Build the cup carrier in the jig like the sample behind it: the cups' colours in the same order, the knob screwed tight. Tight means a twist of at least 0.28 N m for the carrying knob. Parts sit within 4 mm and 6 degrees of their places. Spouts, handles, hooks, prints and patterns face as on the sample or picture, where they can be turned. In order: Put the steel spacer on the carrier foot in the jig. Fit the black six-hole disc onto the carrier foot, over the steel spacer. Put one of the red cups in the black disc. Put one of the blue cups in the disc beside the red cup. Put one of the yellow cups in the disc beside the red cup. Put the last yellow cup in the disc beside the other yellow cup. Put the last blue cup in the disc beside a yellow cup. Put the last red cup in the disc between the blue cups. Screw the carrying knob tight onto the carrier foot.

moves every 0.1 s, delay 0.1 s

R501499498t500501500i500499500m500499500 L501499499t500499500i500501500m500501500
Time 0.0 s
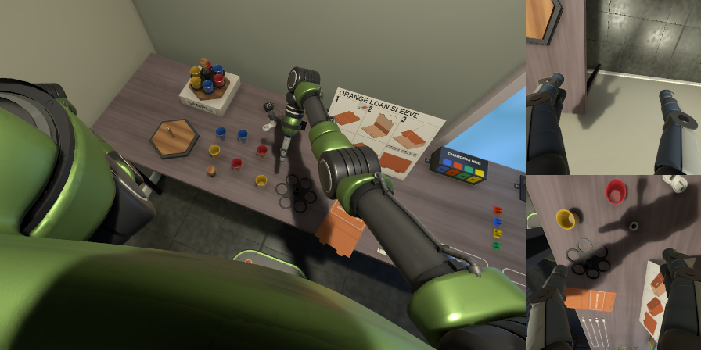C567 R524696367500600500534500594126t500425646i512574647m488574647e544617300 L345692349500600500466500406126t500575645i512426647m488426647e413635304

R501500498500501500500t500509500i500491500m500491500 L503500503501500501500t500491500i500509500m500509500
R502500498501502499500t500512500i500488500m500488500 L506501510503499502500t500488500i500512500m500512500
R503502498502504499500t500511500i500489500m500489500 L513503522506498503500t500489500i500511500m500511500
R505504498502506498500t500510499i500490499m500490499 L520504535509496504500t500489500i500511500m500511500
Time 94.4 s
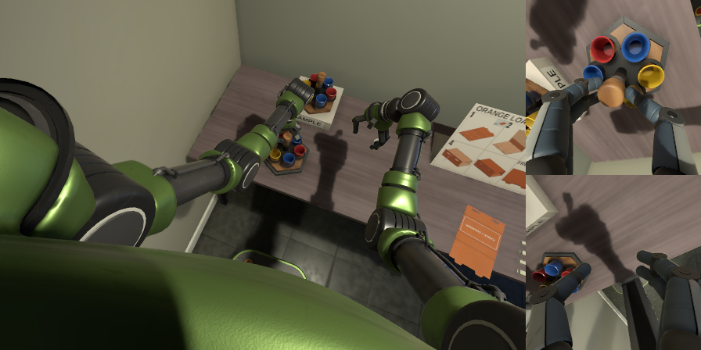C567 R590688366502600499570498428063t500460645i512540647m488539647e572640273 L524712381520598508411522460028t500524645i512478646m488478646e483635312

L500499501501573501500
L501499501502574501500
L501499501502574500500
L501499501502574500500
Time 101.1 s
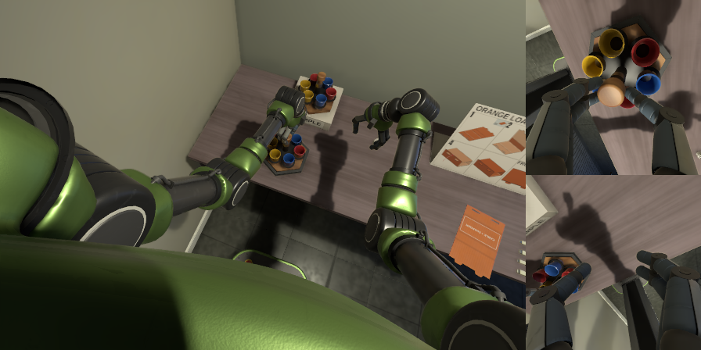C567 R590688366502600499570498428063t500460645i512540647m488539647e572640273 L525712382486598485566521572030t500524646i512477647m488477647e476642304

L500499499500523500500
L500499498500539500500
R499499499 L500499497500554500500
L500499497500565499500
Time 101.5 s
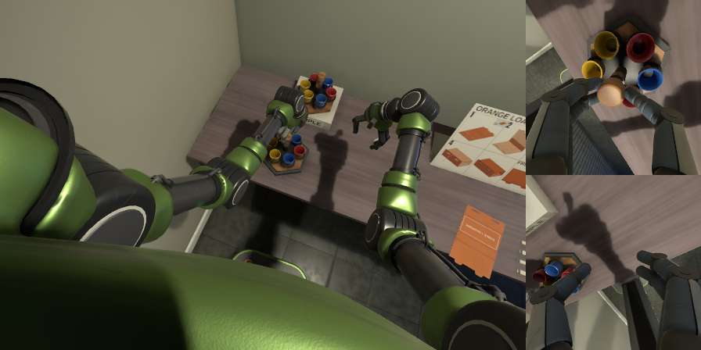C567 R590688366502600499570498428063t500460645i512540647m488539647e572640273 L525712381483598488581521555028t500523645i512477646m488478646e476641304

L500499497500570499500
L499499497500572499500
L499499497500573499500
L499499497499573499500
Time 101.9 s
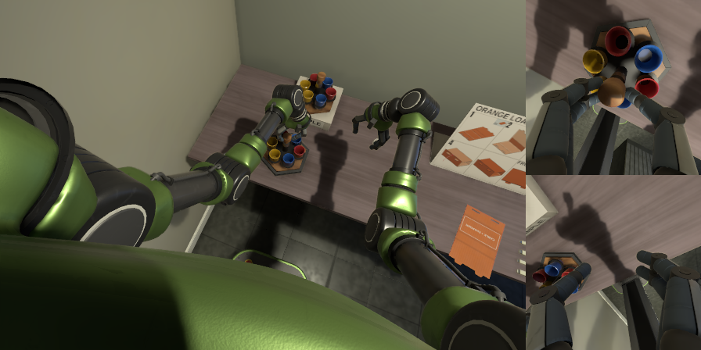C567 R590688366502600499570498428063t500460645i512540647m488539647e572640273 L524712381478598501598522497028t500524645i512478646m488478646e476640307

L499499498499573500500
L498499498499573500500
L498499498499573500500
L498499498499573500500
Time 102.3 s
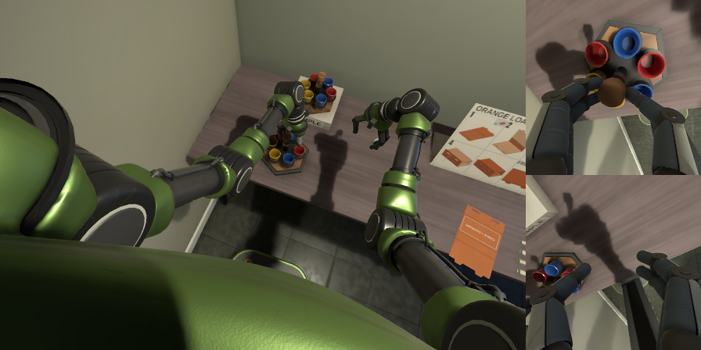C567 R590688366502600499570498428063t500460645i512540647m488539647e572640273 L524712381487598518559522422028t500524645i512478646m488478646e479637311

L498499498499573501500
L498499499499573501500
L498499499499573501500
L498499500499573501500
